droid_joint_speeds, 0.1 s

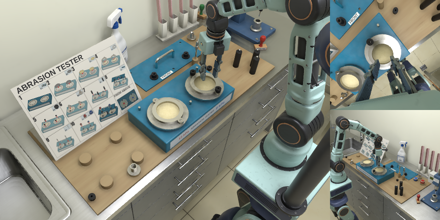R joints 1 11 -12 117 3 54 12, 419 -78 175, -1 0 -100, -43 -90 0, 40. Torso joints 425. Base. Camera -91 670 1002, 46 -46 -76, -70 -72 1

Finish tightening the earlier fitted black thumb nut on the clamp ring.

[0.16, -0.16, 0.18, 0.19, -0.09, -0.06, -1.76, 0.71, 0.000, 0.000, 0.000, 0.00]
